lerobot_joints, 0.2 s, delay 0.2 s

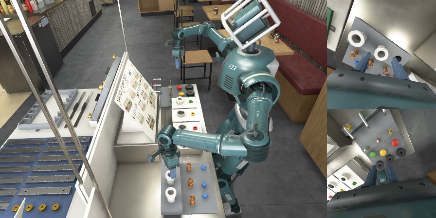R joints 118 74 -103 120 104 -98 67, 363 -319 262, 0 0 -100, -34 -94 0, 27. L joints 96 73 -103 98 -90 82 -135, 438 416 136, 0 1 -100, 36 -93 -1, 60. Torso joints 424. Base. Camera 418 992 913, 4 -79 -61, -100 0 -6
{"right_j1.pos": 117.7, "right_j2.pos": 73.8, "right_j3.pos": -103.0, "right_j4.pos": 120.3, "right_j5.pos": 103.7, "right_j6.pos": -98.0, "right_j7.pos": 66.6, "right_grip.pos": 25, "left_j1.pos": 95.7, "left_j2.pos": 72.8, "left_j3.pos": -103.3, "left_j4.pos": 97.5, "left_j5.pos": -89.7, "left_j6.pos": 82.4, "left_j7.pos": -134.6, "left_grip.pos": 55, "t1.pos": 424.4, "forward.pos": 0.0, "left.pos": 0.0, "turn_left.pos": 0.0}

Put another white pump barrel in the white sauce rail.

{"right_j1.pos": 117.7, "right_j2.pos": 73.8, "right_j3.pos": -103.0, "right_j4.pos": 120.3, "right_j5.pos": 103.6, "right_j6.pos": -98.0, "right_j7.pos": 66.6, "right_grip.pos": 25, "left_j1.pos": 95.0, "left_j2.pos": 72.7, "left_j3.pos": -103.4, "left_j4.pos": 97.4, "left_j5.pos": -89.9, "left_j6.pos": 81.7, "left_j7.pos": -134.5, "left_grip.pos": 55, "t1.pos": 424.3, "forward.pos": 0.0, "left.pos": 0.0, "turn_left.pos": 0.0}
